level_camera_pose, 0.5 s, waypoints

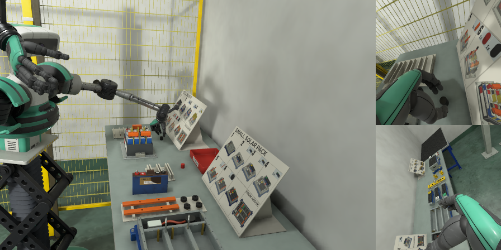R -318 131 750, 91 35 22, 6 41 -91, 96, tips 15 -12 123, 21 106 124, 4 106 125, -13 107 122, -28 104 102. L -120 657 1709, 20 97 17, 65 0 -76, 33, tips 15 -23 124, 24 -71 125, 6 -70 125, -10 -40 66, -22 -39 60. Base. Camera 700, 2 33 95, 100 -7 0
R420533438591535522506541409096t500500500i500500500m500500500r500500500l500500500 L470664677520597517565500424033t500500500i500500500m500500500r500500500l500500500 B500500500

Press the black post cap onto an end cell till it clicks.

L470670677520596517564500424015t500491499i500511500m500510499l501499499
